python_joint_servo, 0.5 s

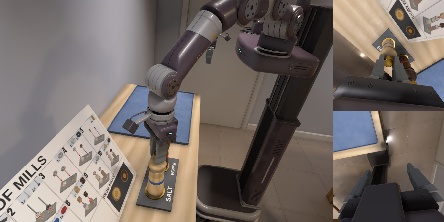R joints 7 10 47 125 -9 -2 2, 266 -211 1064, 0 0 -100, 0 -100 0, 94. L joints 50 70 9 53 0 48 168, 409 599 1016, 0 0 -100, 61 -79 0, 24. Torso joints 923. Base. Camera 346 1034 1431, 10 -85 -52, -98 -16 8
right.servo_j([0.118, 0.176, 0.821, 2.177, -0.151, -0.032, 0.032])
right.gripper.move(0.094)
left.servo_j([0.867, 1.217, 0.166, 0.920, 0.003, 0.835, 2.927])
left.gripper.move(0.024)
torso.move(0.923)
base.move(0.000, 0.000, 0.000)

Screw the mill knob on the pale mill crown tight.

right.servo_j([0.116, 0.175, 0.822, 2.176, -0.149, -0.030, 0.032])
left.servo_j([0.867, 1.229, 0.164, 0.903, 0.004, 0.848, 2.087])
left.gripper.move(0.000)
